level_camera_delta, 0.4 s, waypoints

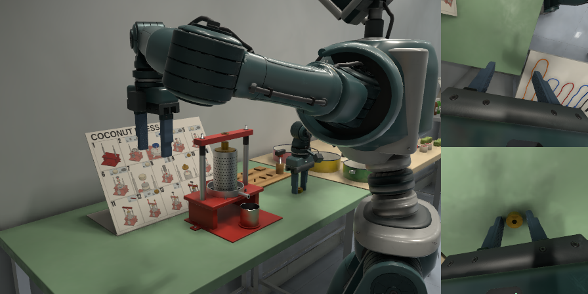R 277 470 1306, 0 100 0, -71 0 -70, 42. L -133 183 755, 0 100 0, 70 0 -71, 70. Base. Camera 485, 0 24 97, 100 0 0

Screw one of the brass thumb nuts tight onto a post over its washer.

R500500500500500500479 L500500500 B500500500
